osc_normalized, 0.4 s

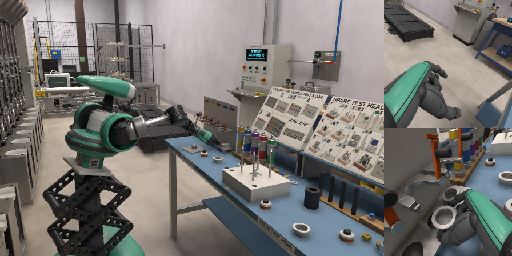R 749 -190 844, 74 -1 -67, -2 -100 0, 36, tips 15 11 124, 16 80 125, 6 44 64, -10 42 57, -22 41 52. L 564 376 920, 57 -47 -68, -63 -77 1, 52, tips 15 -1 124, 15 -92 125, 6 -44 74, -10 -40 66, -21 -39 60. Base. Camera -507 -1544 1407, 60 76 -25, 79 -62 0

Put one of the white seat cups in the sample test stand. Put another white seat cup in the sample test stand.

[-0.001, -0.002, 0.052, -0.001, 0.008, -0.048, 0.00, 0.001, -0.005, 0.001, -0.007, 0.016, 0.000, 0.000, -0.002, 0.036, 0.000, -0.009, 0.024, 0.006, -0.003, 0.022, 0.000, 0.000, 0.000, 0.000, 0.000, 0.000, -0.08, 0.000, 0.000, 0.000, 0.000, 0.000, 0.000, 0.000, 0.000, 0.000, 0.000, 0.000, 0.000, 0.000, 0.000, 0.000, 0.000, 0.000, 0.000]
